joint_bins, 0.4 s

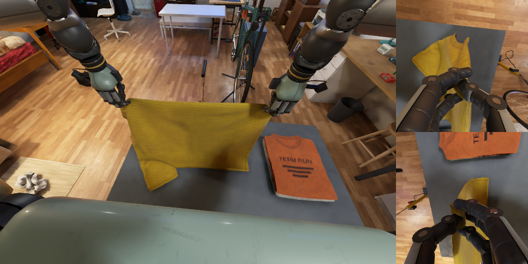R joints 128 45 -113 114 -81 20 -24, 504 -237 371, 10 0 -99, -99 0 -10, 0, tips 0 -7 143, 23 -3 143, 0 11 148, -23 -6 144. L joints 135 56 -121 112 -84 19 -40, 499 335 373, 11 0 -99, 99 -2 11, 0, tips 0 2 144, 23 6 142, 0 -15 149, -23 0 145. Torso joints 797. Base. Head 5 55. Camera 127 7 733, 57 5 -82, 9 -100 0

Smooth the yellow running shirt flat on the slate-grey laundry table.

128 128 128 128 128 128 128 0 128 128 128 128 128 128 128 128 128 128 128 128 128 128 128 128 128 128 128 0 128 128 128 128 128 128 128 128 128 128 128 128 128 128 128 128 128 128
